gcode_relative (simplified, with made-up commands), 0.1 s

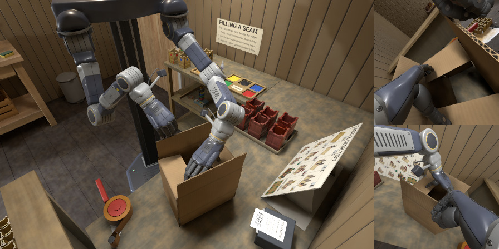R 500 28 319, -7 30 -95, 97 25 0, 0, tips 14 41 124, 21 50 125, 4 50 125, -12 51 122, -28 53 110. L 655 79 225, 9 2 -100, -24 97 0, 96, tips 14 25 116, 21 -119 116, 4 -119 118, -13 -120 114, -30 -120 90. Base. Camera 1053 -128 862, -69 26 -67, 39 92 -3

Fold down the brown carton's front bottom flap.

T1 G91 G1 X9.4 Y2.1 Z-1.9 A0.5 B-0.7 C0.0 S0.0
